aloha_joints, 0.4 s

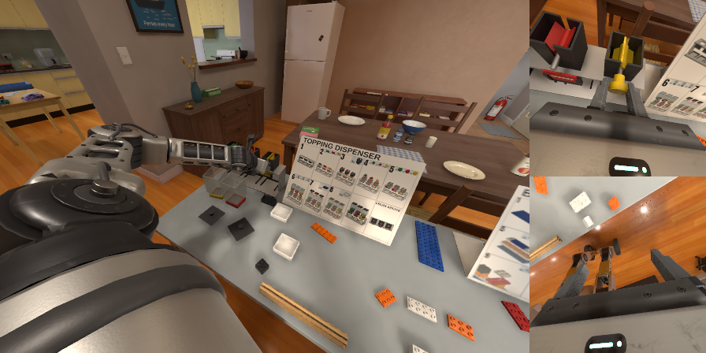R joints 103 78 -98 143 -84 91 -116, 271 -259 260, 0 0 -100, 0 -100 0, 110. L joints 49 78 -73 93 -148 30 64, 530 497 153, 74 19 -64, 25 -97 1, 30. Torso joints 473. Base. Head 45 38. Camera 101 61 579, 56 56 -61, 71 -71 0
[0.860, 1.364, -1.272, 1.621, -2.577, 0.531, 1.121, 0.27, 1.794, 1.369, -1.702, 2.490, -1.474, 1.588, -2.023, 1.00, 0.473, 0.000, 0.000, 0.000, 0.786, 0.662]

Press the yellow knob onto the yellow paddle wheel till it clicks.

[0.859, 1.365, -1.270, 1.621, -2.575, 0.525, 1.123, 0.40, 1.794, 1.369, -1.702, 2.490, -1.474, 1.588, -2.022, 1.00, 0.473, 0.000, 0.000, 0.000, 0.785, 0.662]
